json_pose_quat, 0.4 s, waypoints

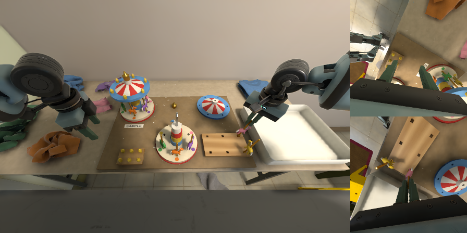R 456 -306 147, -1 1 -100, 70 72 0, 5. L 399 282 185, -1 -1 -100, 96 29 -1, 58. Base. Head 0 51. Camera 177 0 533, 62 0 -78, 0 -100 0
{"right": {"position": [0.456, -0.306, 0.147], "rotation": [0.004, -0.377, -0.926, -0.002], "gripper": 0.005}, "left": {"position": [0.399, 0.282, 0.185], "rotation": [0.000, -0.596, -0.803, 0.005], "gripper": 0.058}, "base": [0.000, 0.000, 0.000], "head": [0.000, 0.898]}

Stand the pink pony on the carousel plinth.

{"right": {"position": [0.457, -0.294, 0.177], "rotation": [0.000, -0.325, -0.946, -0.001], "gripper": 0.000}, "left": {"rotation": [0.000, -0.596, -0.803, 0.006]}}
